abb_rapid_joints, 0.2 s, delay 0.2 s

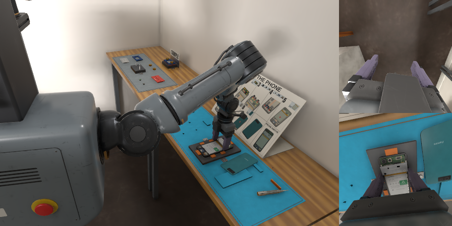R joints -34 119 -13 90 -40 23 2, 370 -632 858, 0 0 -100, -96 -27 0, 67. L joints 22 -7 -41 87 27 -110 15, 463 -22 785, 0 0 -100, 0 -100 0, 94. Torso joints 369. Base. Camera -428 -226 1572, 82 -17 -55, -19 -98 3
T_ROB_R: MoveAbsJ [-33.8,118.9,-12.8,90.3,-39.6,23.4,1.9], vmax, fine, tool0;
T_ROB_R: g_MoveTo 67.0;
T_ROB_L: MoveAbsJ [21.6,-7.1,-40.6,86.9,26.5,-109.9,15.1], vmax, fine, tool0;
T_ROB_L: g_MoveTo 94.0;
Set_torso [368.9];
Set_base [0.0,0.0,0.0];

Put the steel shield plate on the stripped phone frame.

T_ROB_R: MoveAbsJ [-34.5,118.8,-12.4,89.9,-39.3,23.4,1.7], vmax, fine, tool0;
T_ROB_R: g_MoveTo 64.0;
Set_base [0.2,0.0,0.0];
